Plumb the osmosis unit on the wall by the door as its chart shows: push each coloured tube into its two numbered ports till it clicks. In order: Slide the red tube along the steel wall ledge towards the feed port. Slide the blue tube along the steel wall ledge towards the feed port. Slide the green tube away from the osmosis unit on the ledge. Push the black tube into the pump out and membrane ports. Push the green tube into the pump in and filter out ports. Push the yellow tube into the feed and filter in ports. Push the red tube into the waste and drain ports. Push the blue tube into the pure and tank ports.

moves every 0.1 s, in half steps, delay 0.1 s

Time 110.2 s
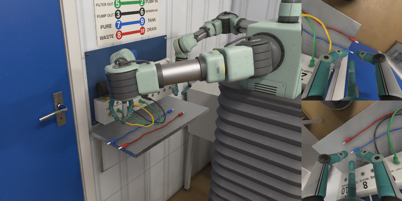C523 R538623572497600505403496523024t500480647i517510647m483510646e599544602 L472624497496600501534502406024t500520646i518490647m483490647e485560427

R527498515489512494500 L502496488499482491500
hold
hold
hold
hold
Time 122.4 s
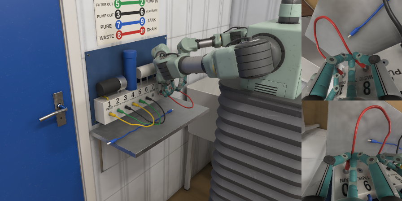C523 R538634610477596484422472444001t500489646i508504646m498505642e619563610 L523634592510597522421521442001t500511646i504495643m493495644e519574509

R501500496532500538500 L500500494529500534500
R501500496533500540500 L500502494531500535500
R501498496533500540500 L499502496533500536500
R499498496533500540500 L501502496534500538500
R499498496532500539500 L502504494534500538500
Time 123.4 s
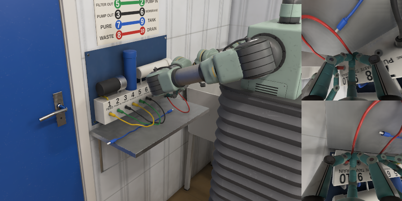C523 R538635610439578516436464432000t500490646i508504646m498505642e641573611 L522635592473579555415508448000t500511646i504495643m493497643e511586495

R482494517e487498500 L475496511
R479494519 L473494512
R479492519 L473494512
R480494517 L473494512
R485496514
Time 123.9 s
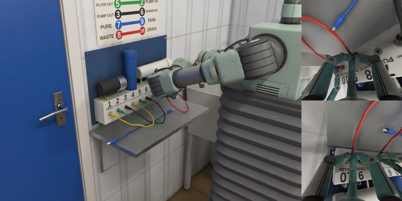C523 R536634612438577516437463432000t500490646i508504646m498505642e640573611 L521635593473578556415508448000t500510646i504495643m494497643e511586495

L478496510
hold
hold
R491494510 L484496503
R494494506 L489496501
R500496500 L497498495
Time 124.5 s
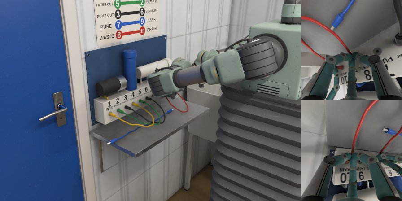C523 R536634612438577516437463432000t500490646i508504646m498505642e639573611 L521635593473578556415508448000t500510646i504495643m494497643e511586495

R504496495 L503498490
R507496492 L506498487
R507496490 L508498488
hold
R504496493502500501500
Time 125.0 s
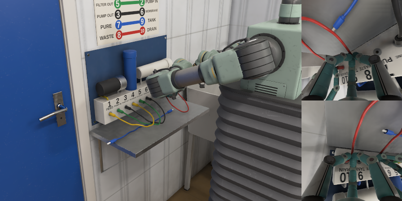C523 R537635611438577517437464432000t500490646i508504646m498505642e641573612 L522635592472578556415507448000t500510646i504495643m494497643e510587494

hold
Rm514488488
hold
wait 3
R504498495
hold
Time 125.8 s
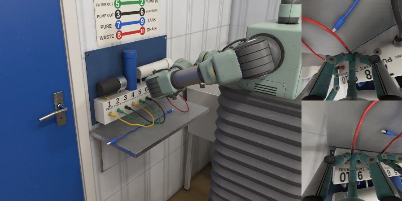C523 R537635611438576517437464432000t500490646i508504646m498505642e642573612 L522635592472578556415507448000t500511646i504496643m494498643e510587494

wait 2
Rt500517490i480489485m512490490 L501498496t500484491i487510490m515507490
Rt500507495i491495493m501496497 L501498498t500494496i497504497m505502497
R501496496t500495499i504503499m489502502 Lt500505499i509497502m494495502
R501496496t500491500i509506501m485505504 L501496498t500509501i513494504m490492504
R506488495501502498500t500490501i512506502m487507504 L502488494498498499500t500510501i515494505m490492503
R510478495499504497500i512505503m493504503 L504478489499494497500t500506501i514494505m494496502
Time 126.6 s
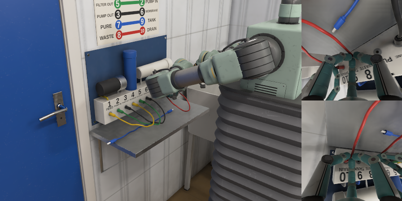C523 R538634610438576517437464432014t500483646i512508645m487507645e642573611 L522635592472578556415507448014t500517646i510492644m487492646e510587494

R520462490495508494500t500498500i504502501 L505462477497488495500t500501500i511496502
R526450483494512494500 L508448463497482491500i502499500
R525450474491518489500t500501500i498499500 L499448445494472486500i497501499e478470491
R518456464487524488500 L489452429493466483500
R508466454486528485500 L476464417492460481500
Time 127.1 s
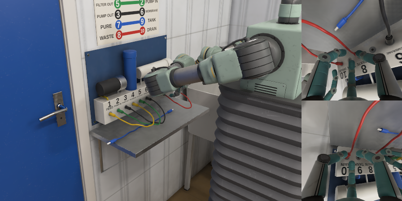C523 R541628608442579519431464438025t500480646i518510647m483510647e643568613 L523628586471581551421510439026t500520646i519489647m483490647e507583493

R501474450485530483500 L468470410490456478500i499501500
R497480451485532481500 L459478405490454478500
R492484451483532480500 L449480402490454478500
R488486458483532482500 L434484397490454478500
R482490465483532482500 L420488395488454477500
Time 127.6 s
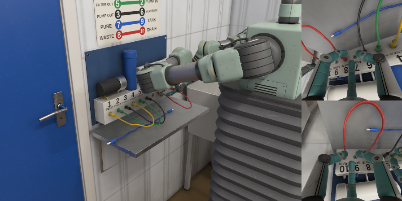C523 R542624600456587520416467457024t500480646i517510647m483510647e632564613 L515624569470587538444516419024t500520646i518490647m483490647e499578484

R477492467483532482500 L411494392489454475500
R472494468483532482500 L406496392489454475500
R472496470483532482500 L404496392491454476500
R472496470483532482500 L404496392490454478500
R474496471483532482500 L402496391490454478500
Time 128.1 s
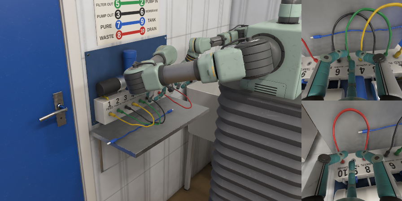C523 R537623594470594517406474480024t500480646i517510647m483510647e619560610 L498623549475594523474516405024t500520646i518490647m483490647e490573467

R473496473485532483500 L402496391490454478500
R473496473485532483500 L402496391491452476500e480484418
R473496473483532482500 L402496391491454476500e484486424
R473496473483532482500 L402496391489454475500e489486429
R473496473483532482500 L402496393488454477500
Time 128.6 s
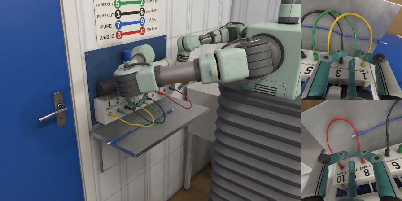C523 R532623588486599510401486505024t500480646i517510647m483510647e606556606 L477623526486599509509511401024t500520646i518490647m483490647e486569450

R474496475485532483500 L404496394490454478500
R474496475485530483500 L407496397490456480500
R479498479486526485500 L421496412493462483500
R485498483489520488500 L440496433494470486500
L465496459
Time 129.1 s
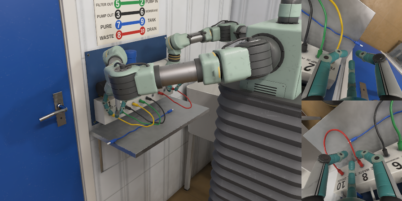C523 R527623584499600501403498525024t500480646i517510647m483510647e596554600 L460623507498600501537502407024t500520646i518490647m483490647e485565440

L484496478
R503496499
hold
hold
hold
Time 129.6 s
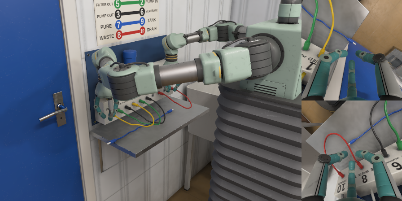C523 R526623583500600500404500527024t500480646i517510647m483510647e595554600 L458623505500600500541500409024t500520646i518490647m483490647e484565439

hold
hold
R504498501 L505498504
R505498504
L505498506
R505498504
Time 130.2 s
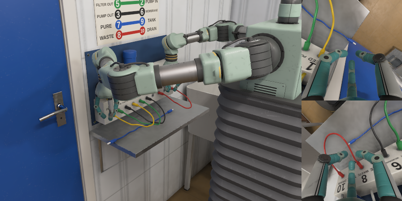C523 R526623583500600500404500527024t500480646i517510647m483510647e595554600 L458623505500600500541500409024t500520646i518490647m483490647e485565439

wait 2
L504496499
hold
R503500499500502500500 L504498499500498500500
R499508497500508500500 L504506501500492500500
R496518492497516501500 L505516504500482500500
R490534486497526501500 L506532506501470498500
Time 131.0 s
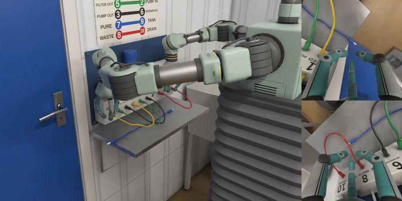C523 R526624583500600500404500529024t500480646i517510647m483510647e595555599 L458624505500600500542500409024t500520646i518490647m483490647e485565439

R485546481497536501500 L506546508501460498500
R482556477497542501500 L508554509501452498500
R480560477497546501500 L508558509503450499500
R480560477497546503500 L508560509503448499500
R482562477497544503500 L508562509503452499500
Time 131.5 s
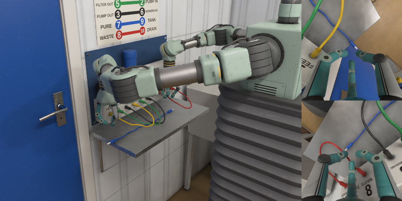C523 R523634580499600498414500551024t500480646i517510647m483510647e590560596 L458634507502600501565500424024t500520646i518490647m483490647e486570441

R485566481497536503500 L510568509503458499500
R492572487499526502500 L512570510503468499500
R496568492500516500500 L518566516
R501560496 L522558522
R503548499 L525546527
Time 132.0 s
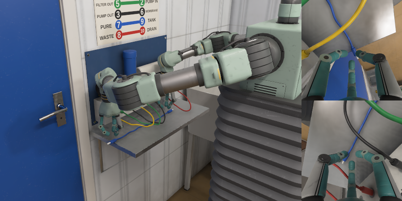C523 R519647577498600498426500568024t500480646i517510647m483510647e587569592 L460647509502600503581500442024t500520646i518490647m483490647e487577444

R504538499m500499499 L524536524
R504528499 L519524519
R506520502 L515514513
hold
L509504505
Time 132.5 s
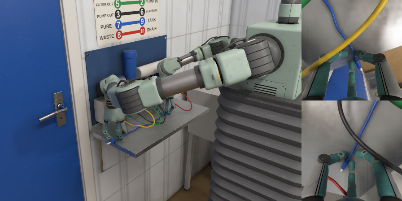C523 R519653577498600498427500568023t500480646i517509647m483509646e587572590 L463653513502600503582500442024t500520646i517490647m483490646e489580447

hold
hold
Rm500501501
hold
Rt500504500i496498500m503499501 Lt500495500i496503500m504501500
hold
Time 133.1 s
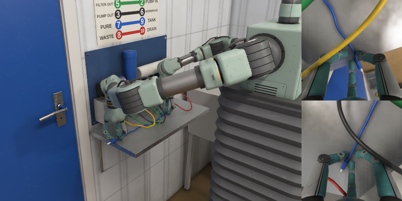C523 R519653577498600498427500568021t500481646i516509647m484509646e587572590 L463653513502600503582501442022t500519647i516490647m483491646e489580447

Rt500504501i495498500m504498501 Lt500495500i495503500m504501500
Rt500504500i495497500m504498500 Lt500495500i495503500m503502501
Rt500505500i495497500m504498500 Lt500495500i495503500m503502501
R503504499t500505500m504498500 Lm503502501
Rt500506498i492495496m507496497 Lt500494497i493505496m507504497
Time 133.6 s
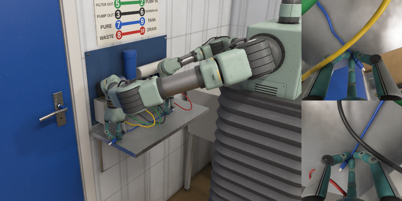C523 R520653577498600498427500568009t500487647i511506647m489507646e587572590 L463653513502600503582500442011t500513647i511494647m488493647e489580447

Rt500514493i483490489m516490490 Lt500486493i483510489m516509490
Rt500519489i476486483m522486484 Lt500480489i476514482m523514484
Ri479487484m519487486 Lt500480489i477514483m519513485
R504500501i480487485m515489488 L504500499
R504492499t500517490i481488486m513489489 L504492499
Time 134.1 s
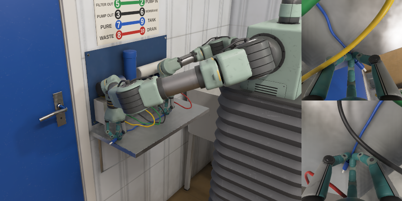C523 R520653577498600498427500568001t500489646i507505646m497505643e587572590 L464653513502600503582500442002t500511646i504495645m494495644e489580448

R510482495t500517491m513489490 L510480495
R519464487i482489487 L519462487
R527450481t500516491m512490490 L525450481i481514485m517512487
R530448478i482489488m512490491 L531448476t500481489
R528458479t500515492i483490489m511490492 L528458479t500482489i482513485
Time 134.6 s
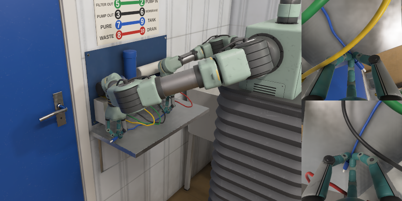C523 R521649575498600498427500568001t500489647i507505646m497505643e589568594 L466649512502600503582500442002t500511646i505495645m494495644e487577443

R519474487m510491492 L519472485t500482490i482513486
Rt500514492i484490489 Lm516511488
Rt500514493i485491490m509491493
Rt500513493m509492493 Li483513486
Ri486491491m508492494 Lt500483490
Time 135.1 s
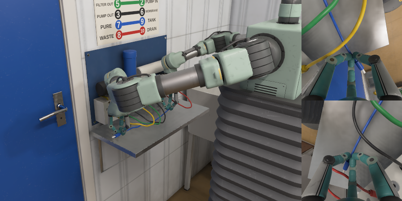C523 R524645573498600498427500568001t500489647i507505646m497505644e590566595 L468645510502600503581500442002t500511646i505495645m494495644e487575440

Li483512487m515511489
hold
R504496499i487492491
Rt500512494m507493495
hold
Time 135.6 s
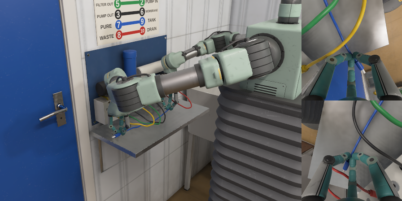C523 R524645573498600498427500568002t500488647i507505646m497505644e590566595 L468645509502600503581500442002t500511646i505495645m494495644e487575440

Lt500483491
Ri487492492
hold
Li484512487
Rt500513493i486491491m508492494 Lt500483490i483513486m516511488
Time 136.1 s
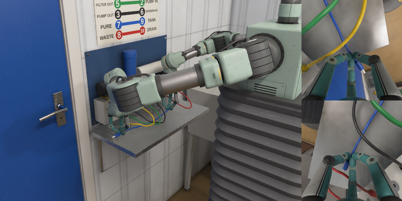C523 R524645573498600498427500568002t500488647i507505646m497505644e590566595 L468645509502600503581500442002t500511646i505494645m494495644e487575440

R514496490499498502500t500519489i479487484m515488488 L516496490500502500500t500481489i481514485m518512487
R530494478499494502500t500520489i478486483m516487487 L531494476500506500500i481514484m518512486
R556492455499488504500 L557492453502512501500
R582488434499484504500 L583488432502518501500
R597484420501480504500t500520488m516487486 L601484419504524501500
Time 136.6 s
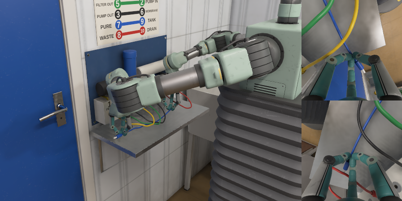C523 R528645569497600497425500566001t500489647i507505646m497505644e594565598 L473644506502600503579500439002t500511646i505494645m494495644e487575433

R602480417501478504500 L608480417504528499500
R588472434501472504500 L599472439507532498500
R568464457498468506500 L583462470507538498500
R545452483498462506500 L566452504507544498500
R531446501498458506500 L552444529507548498500
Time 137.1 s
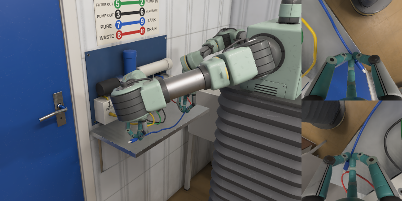C523 R545640556494600497415496552001t500489647i507505646m497505644e601562602 L491640493503600507565503424002t500511646i505494645m494495644e489572420

R520444515498458506500 L547444549507550498500
R516448522499456508500i478486483 L548448561507552498500
R512460529499456508500 L552458575509552499500
R510472535499456508500 L555470591509552499500e492516592
R508484542499456508500 L560482603509550499500
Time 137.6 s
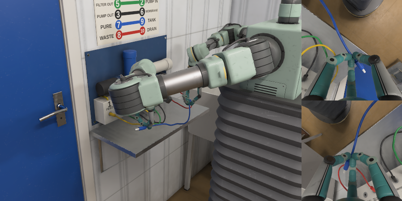C523 R548631559490599494404492526001t500489647i507505646m497505644e608558606 L500631504507599510537507407002t500511646i504494645m494495644e486571430

R506490548499456508500 L561488612509550499500i481514484
R505492550499456508500 L562492614509550499500
R505492550499458508500 L562490616511552499500
R506490548499458508500 L560490614510552501500
R506490548499458508500 L560490614510552501500
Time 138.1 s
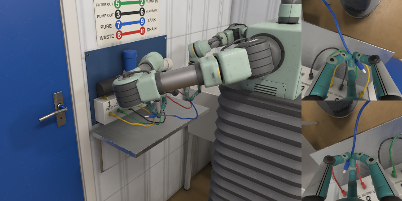C523 R548629568487599490401487497001t500489647i507504646m497505644e617559610 L511629525512599512504512401002t500511646i504495645m494495644e487575452

R504492547499456508500 L557492612510550501500
R501494549499456508500 L553494611511550499500e537522615
R492498552499456510500 L541496610511550499500e541524608
R482500555501456511500i478487483 L527500605511550499500e546524601
R473504559501456509500m517487486 L513502603511550499500e549520597
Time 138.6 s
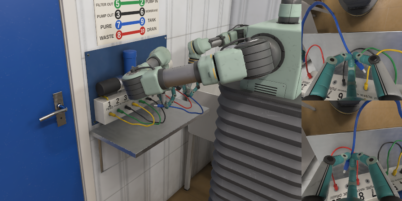C523 R548629579485598485408481467001t500489647i507504646m497505644e623562611 L522628549517598514468519407002t500511646i504495645m494495644e494578473

R469504559501456509500 L505504602511550499500
R464506560499456508500 L499506601511550499500
R464506560499458508500 L498508600511550499500m519512486
R463508557499460508500 L492508592510546501500
R462508555502466507500 L485510581508542501500
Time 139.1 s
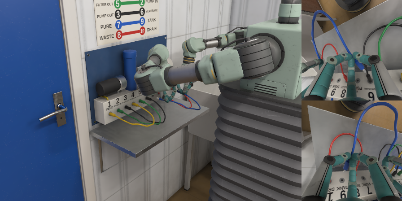C523 R541630591485597481422476442001t500489647i506505646m496505644e620565610 L522630569523597513440524424002t500511647i504495645m494495644e505580491

R463510543500474506500 L478508562508532501500
R467508531501482504500 L477508541506522502500
R477504518 L481504521
hold
R496498501502498501500
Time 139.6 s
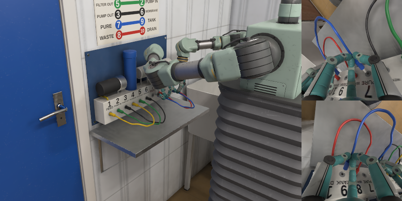C523 R536632598485596478431474433001t500489647i506505646m496505644e615568608 L518632578524596512429526435002t500511647i504495645m494495644e512578500

hold
hold
hold
hold
hold
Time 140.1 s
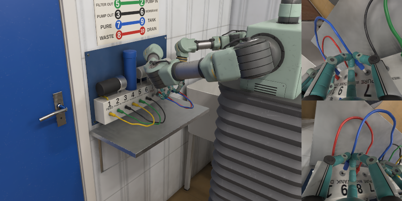C523 R535632598485597479431474432001t500489647i506505646m496505644e615568608 L518632578524596512429526435002t500511647i504495645m494495644e512578500

R498496493 L498496493
L499496491
hold
hold
hold
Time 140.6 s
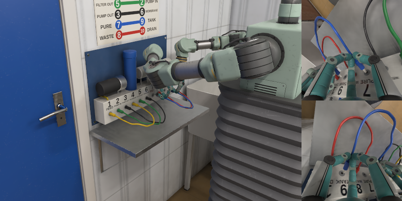C523 R535632598485597479431474432001t500489647i506505646m496505644e615568608 L518632578524596512429526435002t500511647i504495645m494495644e511578500

hold
hold
hold
hold
hold
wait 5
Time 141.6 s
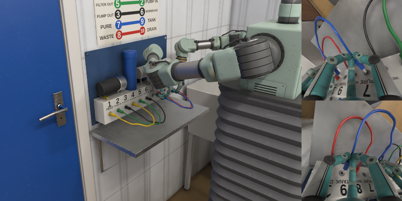C523 R535632598485597479431474432001t500489647i506505646m496505644e615568608 L518632578524596512429526435001t500511647i504495645m494495644e511578500

hold
hold
hold
hold
hold
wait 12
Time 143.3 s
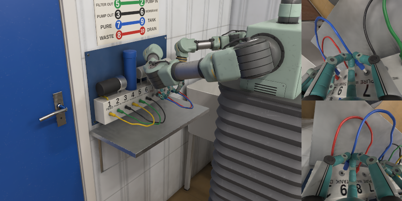C523 R535632598485597479431474432001t500489647i506505646m496505644e615568608 L518632578524596512429526435001t500511646i504495645m493495644e511578500

hold
hold
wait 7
R497496497497504497500 L498500499500504500500
R492498499495508494500 L495506503500508500500
R485500501492512491500 L491510508501512503500
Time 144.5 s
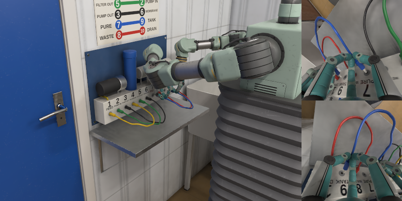C523 R535632598485596478430474433001t500489647i506505646m496505644e614567607 L518632578524596512428526435001t500511646i504495645m493495644e512578500

R481502507492514491500 L488514511501512503500
R479504508 L487512515501510503500
R479504508 L489508515501506503500
R482502509504504501500 L489500513506502508500
R487500506506502506500 L491492508509500511500
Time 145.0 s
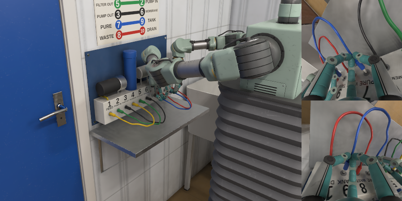C523 R531633599488596475425475439001t500489647i506505646m496505644e608568605 L515635581524597511424525441001t500511646i504495645m493495644e516577505

R492498504514502515500 L493488502515500517500
R497498501520500523500 L495490496520500523500
R501498498526500529500 L497492495524500529500
R501500496531500535500 L497496495526500531500
R501500496532500538500 L499498496528500532500
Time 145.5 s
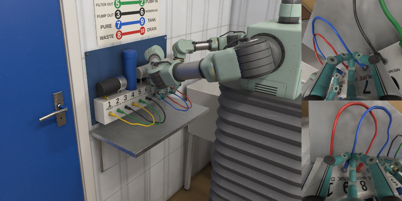C523 R530634600477596486428473437001t500489647i506505646m496505644e615570607 L514634582511597521420521443001t500511646i504495645m493495645e511581498

R501500496533500540500 L499500496530500532500
R501500496533500540500 L502500494531500535500
R501498496532500539500 L502502494532500538500
R501500496532500539500 L502502494534500538500
R501500496530500539500 L503502497534500538500
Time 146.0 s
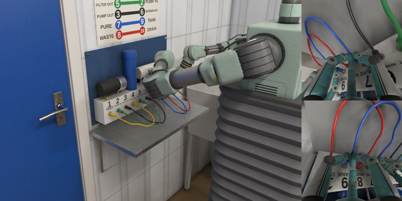C523 R530634600452587507435470430001t500489647i507504646m497505644e627575609 L514635582488590541416513447001t500511646i504495645m494496644e507588489

R499500497529500534500 L499500497531500535500
R496498501524500529500 L496498501526498529500
R489496507517500520500 L488498505519498521500
R486496512 L482496509t500481489
R480494517 L477494512
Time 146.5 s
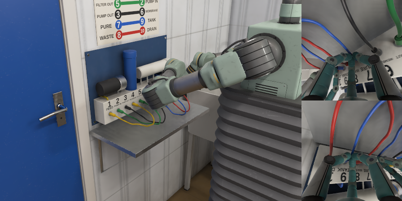C523 R529635601438576518441469426000t500489647i507504646m497504644e633582608 L514635583473580554415506448000t500510646i504494645m494496644e508594484

R479494519 L475494513
R479494519 L474494515
R479494519 L475494513
L477496512
hold
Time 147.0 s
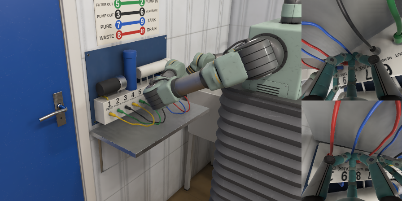C523 R528634602437576518441469425000t500489647i507504646m497504643e632582608 L512635584473579555414506449000t500510646i504494645m494496644e508593485

R488496513
hold
hold
R491496510 L486496506
R494496506t500506497i494497497m501497499 L489496503
R500498500t500513493i486492490m509492493 L497496497
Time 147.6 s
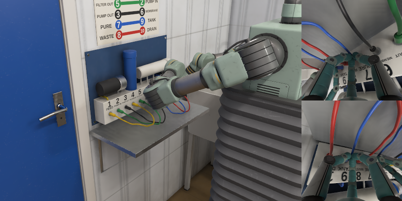C523 R528634602437576518441469425000t500489647i507504646m497504643e632582608 L512635584473579555414506449000t500510646i504494645m494496644e508593485

R504498495t500519488i478487483m517488486 L502496492
R506498494 L507496490
R507498492m517488487 L507496490
L507496492
R504496493 L504496493
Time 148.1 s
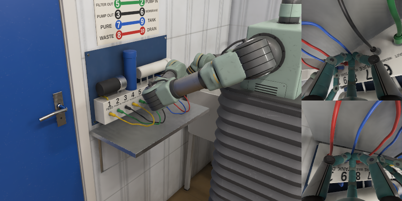C523 R529635601437575519441469425000t500489646i507504645m497504643e633582608 L513635583472579555415506448000t500510646i504495645m494496644e508594484

hold
Li481514485
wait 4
L504496495t500480488
hold
hold
hold
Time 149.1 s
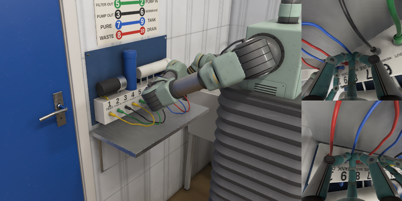C523 R529635601437575519441469425000t500489646i507504645m497504644e634582608 L513635583472579555415506448000t500511647i504495644m494497644e508594483

R501498496t500516491i481489487m513490489 L503498497t500484490i484511487m515508488
Rt500502496i496498495m499498497 L501498498t500498496i499503496m501500497
Rt500485499i514508500m482508502 Lt500515499i517492501m485490501
R501496496t500480500i521512501m476513503 L501496498t500520500i523488503m479486503
R506490495t500481502i524513503 L502488494t500519501i526487504
R510478495t500491501i514507502m489507502 L504478489500498500500t500509501i521490502
R519460492500502500500i505502501 L507460479501496498500i508496501
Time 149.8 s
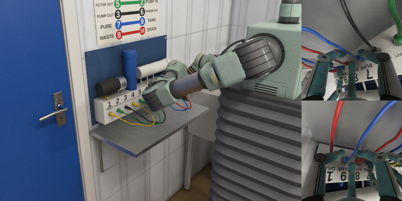C523 R530634601437575519441469425047t500468647i528516646m474515646e634582608 L514634582472579555415506448048t500532646i529483646m474485646e507594483

R527444488501504498500i500500501 L512444470503492499500i499500500
R528422477501508498500i499500500 L511422459503488497500i496502500
R524404470501510498500 L509404451503484497500
R520390462501512498500 L505388445504480495500
R515382461501512496500 L500382439504478495500
